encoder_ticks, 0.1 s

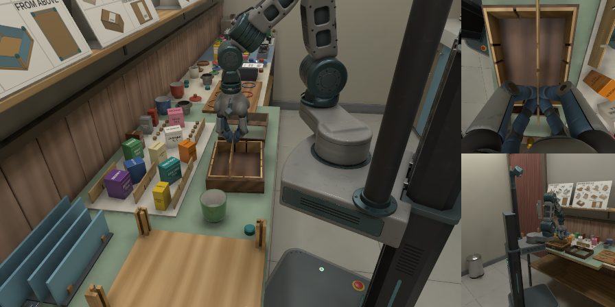R joints 47 -82 4 136 2 41 51, 392 20 106, 1 -4 -100, 96 -30 2, 6, tips 0 -13 156, 13 0 156, 0 13 156, -12 0 156. Torso joints 594. Base. Camera -85 760 600, 47 -70 -54, -84 -54 -2
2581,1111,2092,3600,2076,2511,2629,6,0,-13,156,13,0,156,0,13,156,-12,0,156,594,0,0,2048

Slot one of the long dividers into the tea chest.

2582,1118,2111,3604,2068,2488,2627,0,0,-5,152,-3,0,147,0,-4,147,1,0,148,594,0,0,2048
